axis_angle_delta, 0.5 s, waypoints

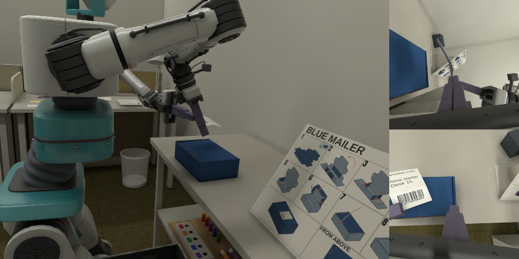R 438 14 178, 42 -5 -91, -12 -99 1, 0. L 437 132 200, 39 -92 -8, 3 -7 100, 0. Base. Camera 56 -865 447, 35 90 -27, 94 -35 8

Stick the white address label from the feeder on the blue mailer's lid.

right position: 0.1 -0.1 0.0; rotation: 0.92 0.12 0.36 0.1
left position: 0.1 -0.2 0.0; rotation: -0.25 0.97 -0.01 0.5
base: -2.0 -0.1 4.9
